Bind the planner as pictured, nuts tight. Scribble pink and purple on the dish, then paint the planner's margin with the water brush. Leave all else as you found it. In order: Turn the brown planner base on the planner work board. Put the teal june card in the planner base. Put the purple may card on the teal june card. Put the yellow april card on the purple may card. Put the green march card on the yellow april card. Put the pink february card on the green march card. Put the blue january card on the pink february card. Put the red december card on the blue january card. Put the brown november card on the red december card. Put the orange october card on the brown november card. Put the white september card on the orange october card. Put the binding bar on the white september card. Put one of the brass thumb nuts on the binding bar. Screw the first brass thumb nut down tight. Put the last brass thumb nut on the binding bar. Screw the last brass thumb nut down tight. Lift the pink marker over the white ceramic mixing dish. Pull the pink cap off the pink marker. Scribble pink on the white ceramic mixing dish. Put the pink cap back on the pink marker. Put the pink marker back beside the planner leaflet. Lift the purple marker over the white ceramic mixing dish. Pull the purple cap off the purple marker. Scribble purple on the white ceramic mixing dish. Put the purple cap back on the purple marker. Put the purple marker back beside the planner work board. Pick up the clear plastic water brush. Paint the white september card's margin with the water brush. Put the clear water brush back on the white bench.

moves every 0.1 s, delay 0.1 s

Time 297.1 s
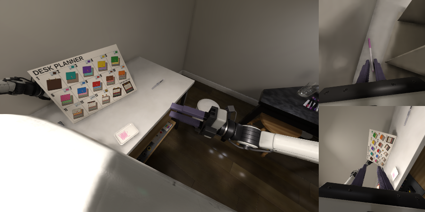C551 R510585314408500540500600500040e617544244 L355633379521580557593500464017e373538288 E524552

L494490490
L492491487
L488491484
L486491481
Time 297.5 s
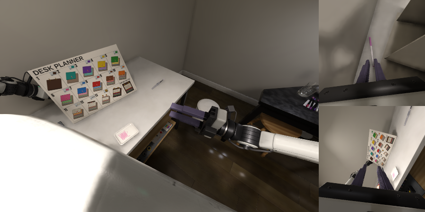C551 R510585314408500540500600500040e617544244 L352629374521580557594500465017e370537281 E524552

L484491477
L485492478
L491495487
L497498496
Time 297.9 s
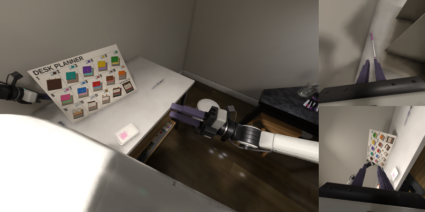C551 R510585314408500540500600500040e617544244 L345625365521580557594500465017e367535273 E524552

hold
hold
hold
L502493480
L502486461499500500500
